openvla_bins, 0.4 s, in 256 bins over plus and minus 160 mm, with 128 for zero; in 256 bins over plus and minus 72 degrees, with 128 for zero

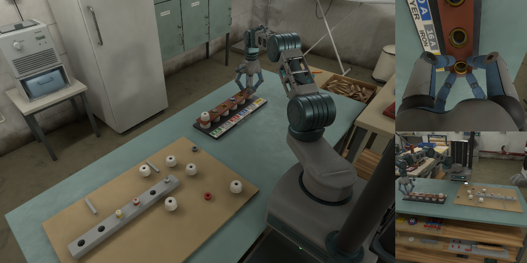R 264 -229 1357, 5 77 64, 6 -64 77, 41, tips 0 -30 157, 29 0 158, 0 30 157, -30 0 157. Base. Camera 771, -4 -77 -64

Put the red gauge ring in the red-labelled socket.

128 127 126 128 128 128 91 128 129 128 128 128 128 128 128 128 128 128 128 128 128 128
